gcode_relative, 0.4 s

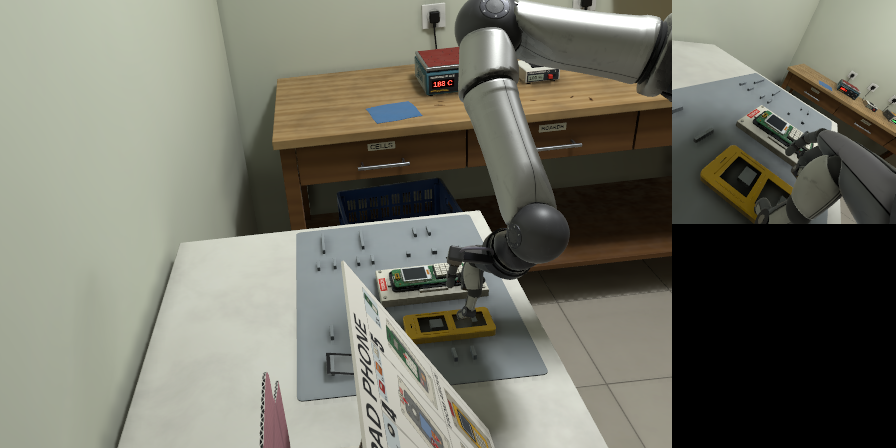R 408 -176 864, 35 -7 -93, -18 -98 0, 40, tips 13 4 98, 12 76 98, 6 37 62, -8 34 55. Base. Camera 696 491 1418, -16 -85 -50, -97 24 -9

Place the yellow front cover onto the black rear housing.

G91 G1 X2.1 Y2.7 Z-6.4 A0.0 B0.0 C0.0 S40.1
